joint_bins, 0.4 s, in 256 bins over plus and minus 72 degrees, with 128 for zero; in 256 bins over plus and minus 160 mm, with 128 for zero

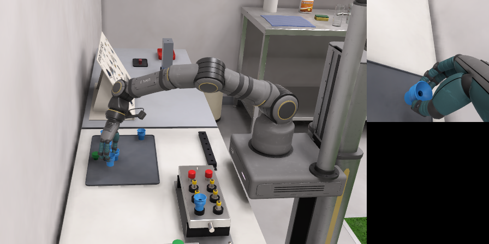R joints -14 60 -45 73 -97 -71 72, 595 -19 75, 0 0 -100, 54 84 0, 26, tips 12 20 104, 20 59 105, 5 58 105. Torso joints 546. Base. Camera 546 1198 812, -14 -88 -45, -99 13 5

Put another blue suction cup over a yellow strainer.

102 102 119 157 116 126 121 35 128 128 128 128 128 128 128 128 128 128 128 128 128
